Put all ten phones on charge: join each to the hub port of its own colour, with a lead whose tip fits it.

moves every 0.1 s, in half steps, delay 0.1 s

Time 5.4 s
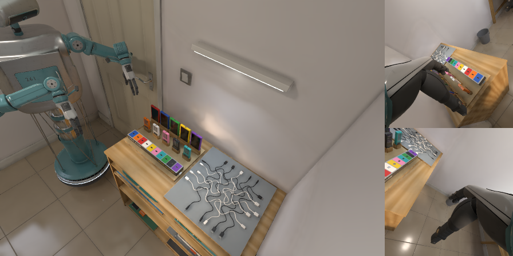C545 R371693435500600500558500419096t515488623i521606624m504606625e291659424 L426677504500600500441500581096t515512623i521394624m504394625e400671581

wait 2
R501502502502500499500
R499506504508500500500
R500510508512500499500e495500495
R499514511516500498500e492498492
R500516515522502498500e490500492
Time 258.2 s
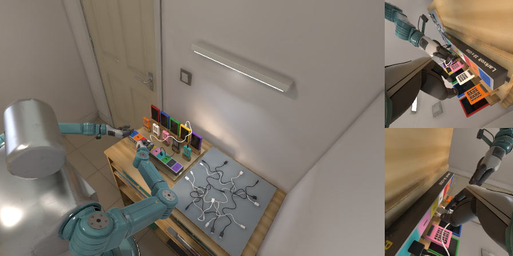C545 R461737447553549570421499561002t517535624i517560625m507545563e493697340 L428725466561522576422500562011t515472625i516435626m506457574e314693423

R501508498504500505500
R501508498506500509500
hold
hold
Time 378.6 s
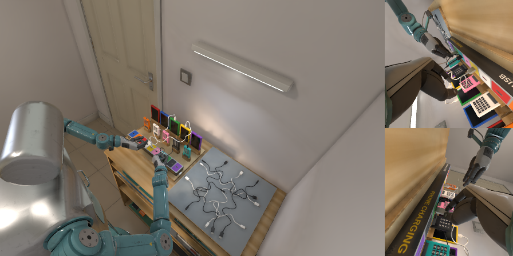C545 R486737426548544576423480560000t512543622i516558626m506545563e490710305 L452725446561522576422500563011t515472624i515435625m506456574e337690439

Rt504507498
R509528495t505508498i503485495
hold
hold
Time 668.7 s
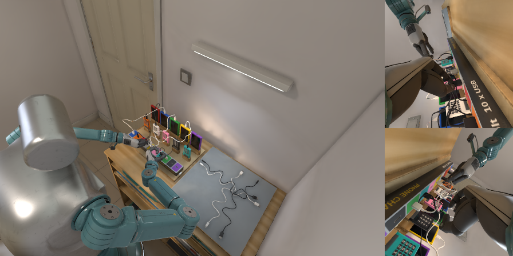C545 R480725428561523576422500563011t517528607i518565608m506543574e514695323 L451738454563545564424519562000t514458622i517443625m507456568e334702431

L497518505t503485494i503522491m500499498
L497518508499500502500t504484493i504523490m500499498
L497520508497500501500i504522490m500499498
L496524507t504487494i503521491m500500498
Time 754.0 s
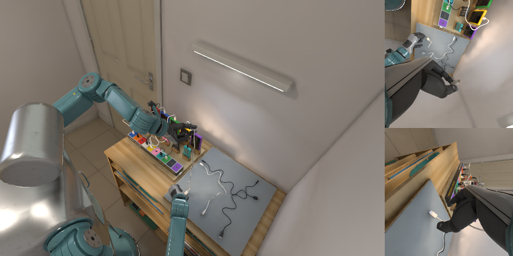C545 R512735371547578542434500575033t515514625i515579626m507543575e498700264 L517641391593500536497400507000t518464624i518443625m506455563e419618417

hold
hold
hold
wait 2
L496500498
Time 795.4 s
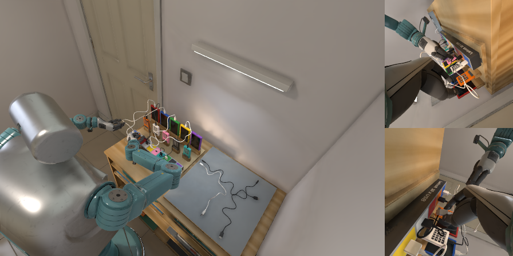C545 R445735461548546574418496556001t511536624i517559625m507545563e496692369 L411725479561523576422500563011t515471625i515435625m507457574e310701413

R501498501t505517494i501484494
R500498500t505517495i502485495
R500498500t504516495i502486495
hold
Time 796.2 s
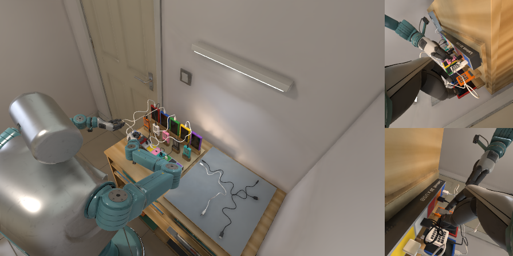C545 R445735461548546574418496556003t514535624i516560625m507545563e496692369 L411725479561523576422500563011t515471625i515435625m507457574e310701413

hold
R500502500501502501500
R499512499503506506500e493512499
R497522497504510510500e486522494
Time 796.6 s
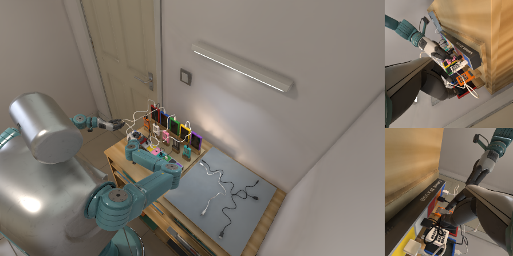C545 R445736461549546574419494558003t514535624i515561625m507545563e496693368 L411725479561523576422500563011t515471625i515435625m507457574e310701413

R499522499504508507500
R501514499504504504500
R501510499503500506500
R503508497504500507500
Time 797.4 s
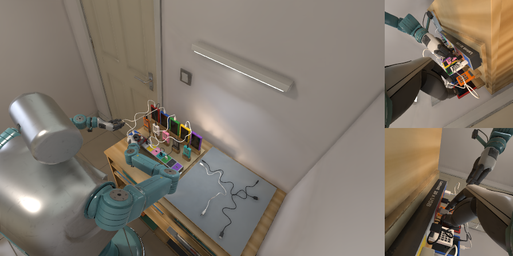C545 R445739460549546574422485560002t513535624i515561626m507545563e494697366 L411725479561523576422500563011t515471625i515435625m507457574e310701413

hold
R504506499501486504500
R507506496503478506500
R506504497500494503500
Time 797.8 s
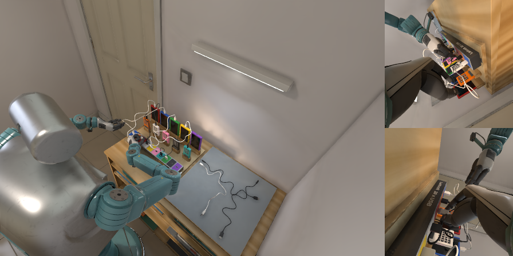C545 R445739460543546578419483555002t513535624i515561626m507545563e495697365 L411725479561522576422500563011t515471625i515435625m507457574e310701413

R497504503496518496500
R493504504493530493500
R496506501493528493500
R500506497497508497500
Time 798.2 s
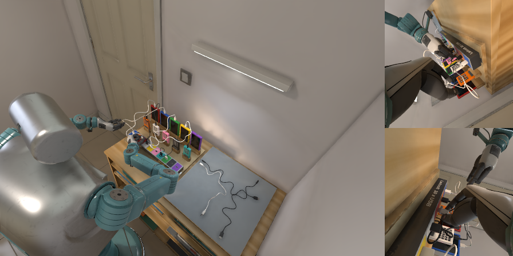C545 R445739460553546571425486565002t514535624i515561626m507545563e493698366 L411725479561522576422500563011t515471625i515435625m507457574e310701413

R503506494501486504500e524492493
R504506496501482504500
hold
R501504499
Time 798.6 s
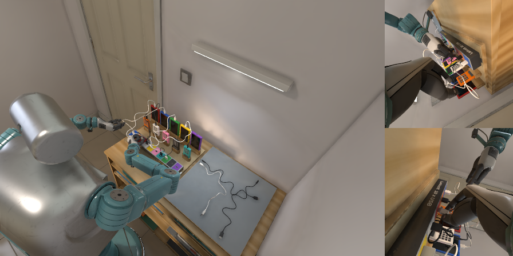C545 R445739460548546574422484561002t514535624i515561626m507545563e494697366 L411725479561523576422500563011t515471625i515435625m507457574e310701413

hold
hold
hold
hold
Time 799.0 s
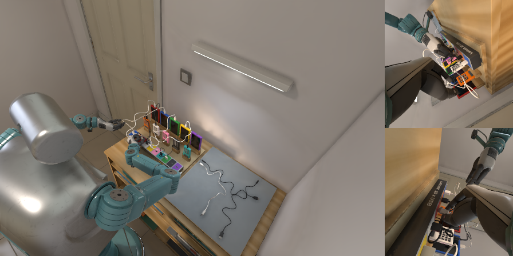C545 R445739460548546574422485560002t514535624i515561626m507545563e495697366 L411725479561522576422500563011t515471625i515435625m507457574e310701413

R501506501501500501500
R501508501503500503500t503520493i504480492m500500501
R503510500t504525490i505475489
R503510500500500503500i505474489
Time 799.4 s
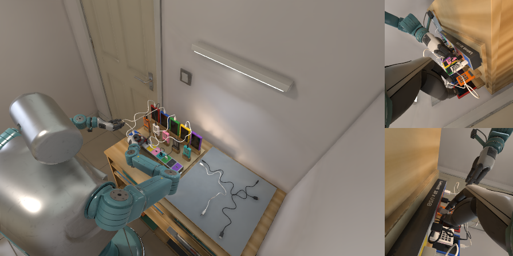C545 R445739460548546575422482560002t514536624i516561626m507545563e495698365 L411725479561522576422500563011t515471625i515435625m507457574e310701413

Rt504525490m500501500
R500510500
hold
hold
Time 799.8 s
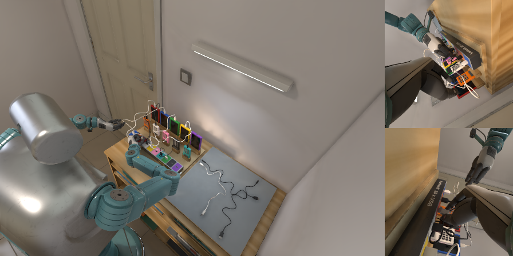C545 R445739460547546575422481560002t513536624i515561625m507545563e495699365 L411725479561522576422500563011t515471625i515435625m507457574e310701413

hold
R501510499
R503510500496500499500
R503512500
R501514499
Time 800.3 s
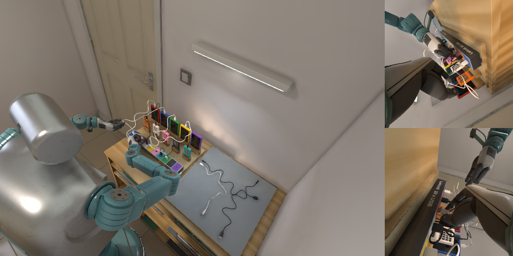C545 R445739460547546575422482560002t513536624i515561625m507545563e494698365 L411725479561522576422500563011t515471625i515435625m507457574e310701413

R503516497
hold
hold
hold
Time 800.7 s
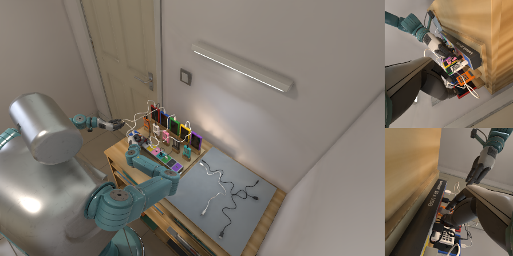C545 R445740460547546575422482560002t512536624i515561626m507545563e494699365 L411725479561522576422500563011t515471625i515435625m507457574e310701413

R503514500499500501500t507530486i506469485
R503514500500500503500t507532485i507468484
hold
R501516496499500501500i507467484
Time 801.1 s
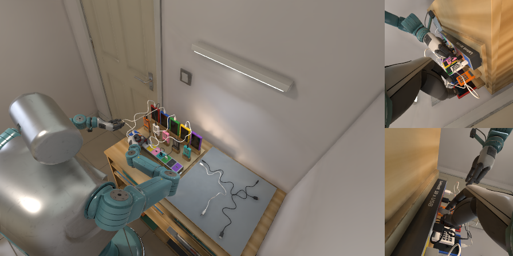C545 R445740460547546576422480560001t511537624i515561625m507545563e494699364 L411725479561522576422500563011t515471625i515435625m507457574e310701413

hold
R503516500
hold
hold
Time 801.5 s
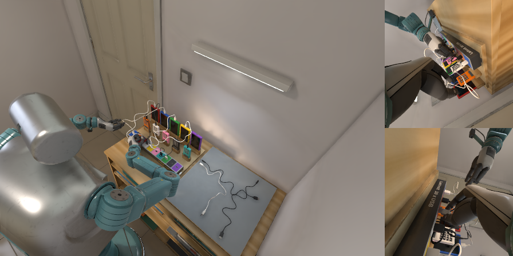C545 R445740460546545576422479560001t510537623i515561626m507545563e494700364 L411725479561522576422500563011t515471625i515435625m507457574e310701413

R503514497
hold
hold
R503514497500500503500
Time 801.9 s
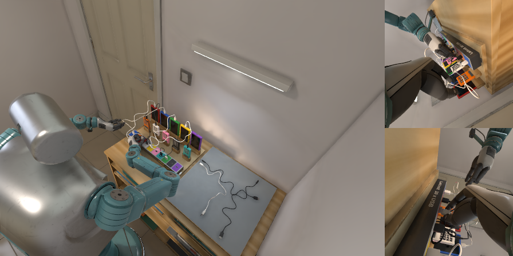C545 R445740460546545576422479559001t510537623i515561626m507545563e494700364 L411725479561522576422500563011t515471625i515435625m507457574e310701413

R503516497504500507500
R503516497503500509500
R503516497500500506500
hold
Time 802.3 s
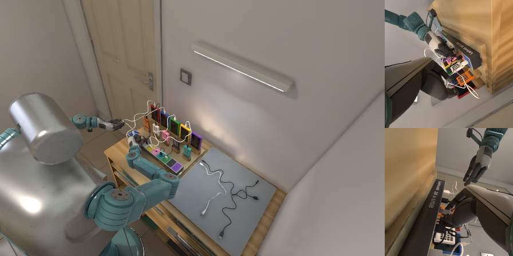C545 R445740460544545578423474559001t509538623i515561626m507545563e494702362 L411725479561522576422500563011t515471625i515435625m507457574e310701413

hold
R506514500500500503500t510532485i507466483
R506516500501500507500
R504516499t510533484i507465482
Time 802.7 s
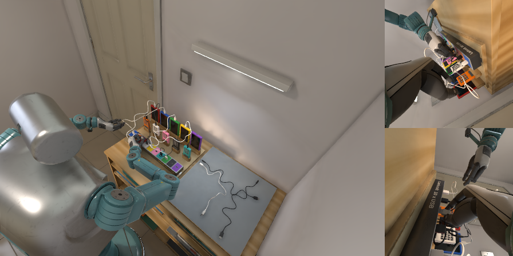C545 R445740460543544578424471558000t509538623i515561626m507545563e494702361 L411725479561522576422500563011t515471625i515435625m507457574e310701413

R501516496500502503500
R503516497
R504516499497500500500
hold
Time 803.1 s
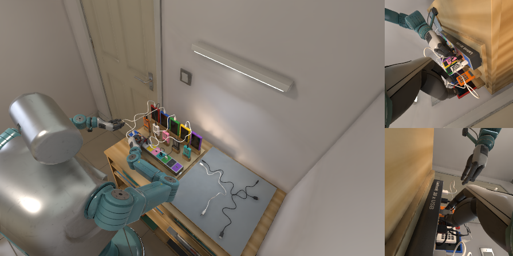C545 R445741460542544579425468558000t507539623i515561626m507545563e494704360 L411725479561522576422500563011t515471625i515435625m507457574e310701413

hold
hold
hold
R503504500t511527488i506470486
R500494500t510523491i505473489
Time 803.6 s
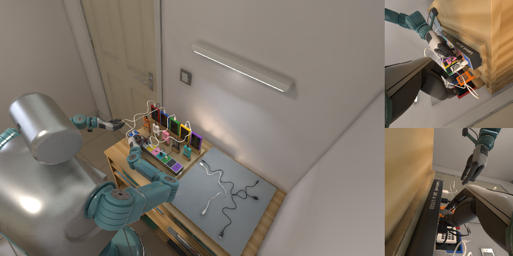C545 R445741460542544579425468558000t507539623i516561626m507545563e494704360 L411725479561522576422500563011t515471625i515435625m507457574e310701413

R500486500t509520493i504476491
R500482500t508518494i504479492
Rt507518494i503480493
Rt507517494i503482493
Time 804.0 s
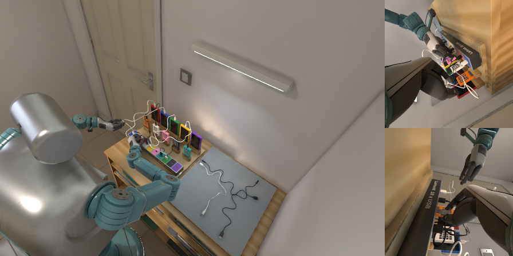C545 R445738460542545579425469558002t510536624i516561626m507545563e495703360 L411725479561523576422500563011t515471625i515435625m507457574e310701413

Rt506517495i502482494
R499498501t506516495i503483494
hold
R500500500t505516495
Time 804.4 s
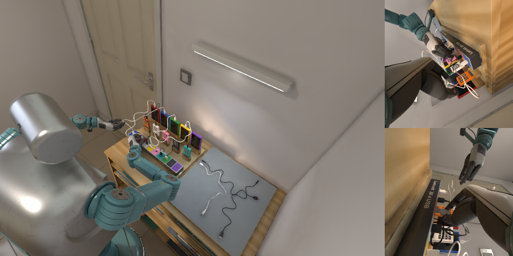C545 R445738460542545579425469558002t511535624i515560626m507545563e495702361 L411725479561522576422500563011t515471625i515435625m507457574e310701413

Ri503484495
Ri502484495
hold
hold
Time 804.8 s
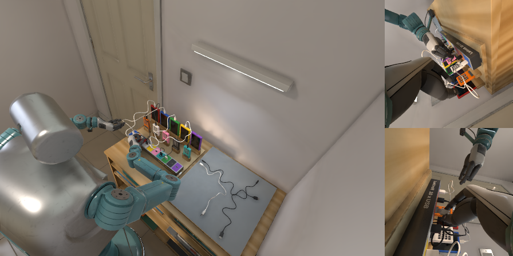C545 R445738460542545579425469558003t512535625i516560626m507545563e495702361 L411725479561523576422500563011t515471625i515435625m507457574e310701413

hold
R500500500497500497500
R497498500494500491500
R494496500490502484500e500476523
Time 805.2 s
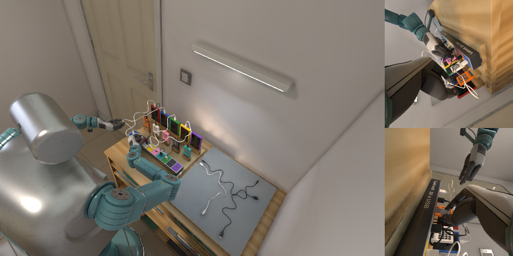C545 R445738460543545578425470558003t512535625i515561626m507545563e495702361 L411725479561523576422500563011t515471625i515435625m507457574e310701413

R494496500487502482500
R497496500489500483500
R497498500492500489500
hold
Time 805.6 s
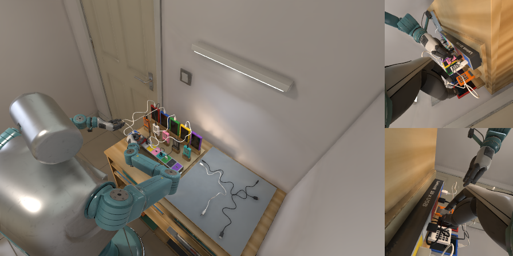C545 R444737460548546575422483561003t512535625i515561626m507545563e495697365 L411725479561522576422500563011t515471625i515435625m507457574e310701413

hold
hold
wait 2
R503506500497500494500
R506510500494500491500
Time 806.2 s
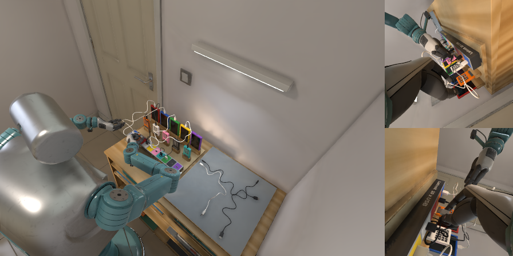C545 R444737460550546574422486561003t512535625i515561626m507545563e494697366 L411725479561523576422500563011t515471625i515435625m507457574e310701413

R504510501497500494500
R501510501500500500500
R501510499504500504500
R501508496507500507500
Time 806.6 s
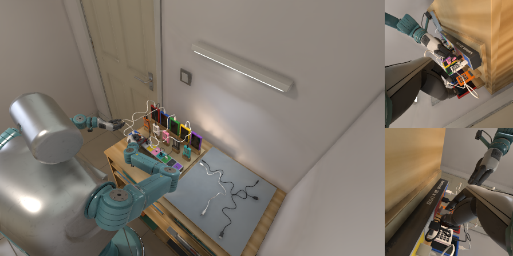C545 R445739460551545573422490561003t512535625i515561626m507545563e494696367 L411725479561523576422500563011t515471625i515435625m507457574e310701413

hold
hold
R501502501
hold
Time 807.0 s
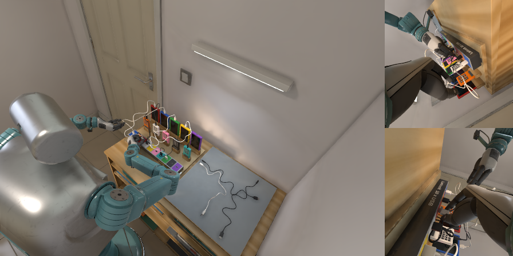C545 R445740459550545574422486561003t512535625i515561626m507545563e494698365 L411725479561523576422500563011t515471625i515435625m507457574e310701413

R500502500
hold
hold
R503502500501486504500
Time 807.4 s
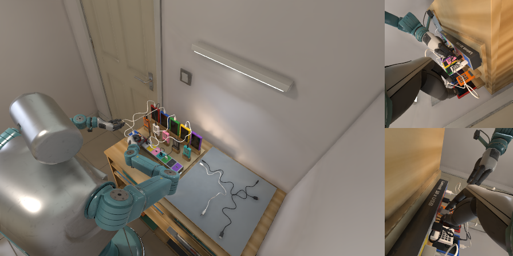C545 R445740459550545574422486561003t512535624i515561626m507545563e494698365 L411725479561523576422500563011t515471625i515435625m507457574e310701413

R506502497503476506500
R503500500501494501500
R497500503497518497500e477500517
R491500503494530494500
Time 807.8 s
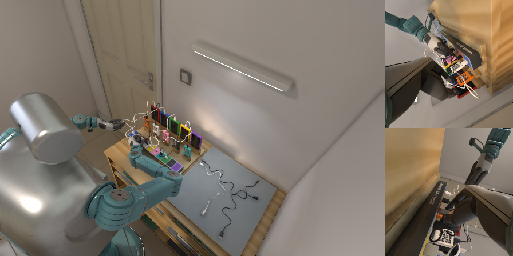C545 R446740459543545578418484554003t512536625i515561626m507545563e497698363 L411725479561523576422500563011t515471625i515435625m507457574e310701413

R494500503494528494500
R499502499499506499500
R503502494503484503500
R504500496503484503500
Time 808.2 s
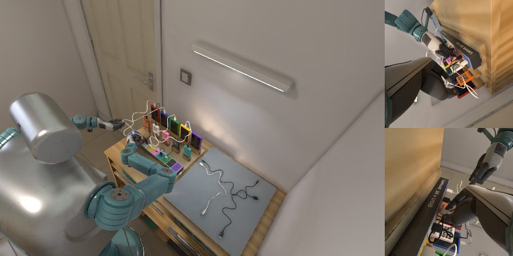C545 R445740459555545570426488567003t512536624i515561626m507545563e491699367 L411725479561523576422500563011t515471625i515435625m507457574e310701413

hold
R500502500500498500500
hold
hold
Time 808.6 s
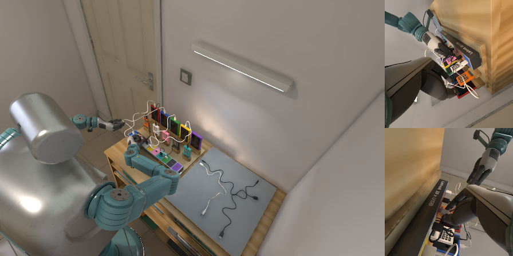C545 R445740459550545574422486561003t512536625i515561626m507545563e494698365 L411725479561523576422500563011t515471625i515435625m507457574e310701413

hold
hold
hold
Rt504518494i503481493
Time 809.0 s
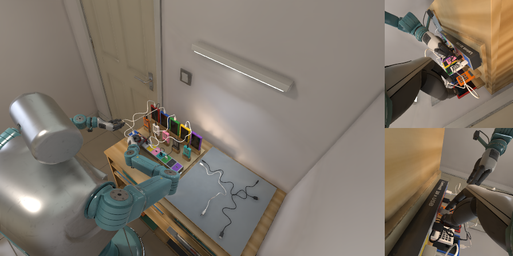C545 R445740459549545574422486561003t512536625i515561626m507545563e494698365 L411725479561523576422500563011t515471625i515435625m507457574e310701413

Rt505526489i505473488
R500504500t505528488i505472487
R500506500
R501506501499500499500
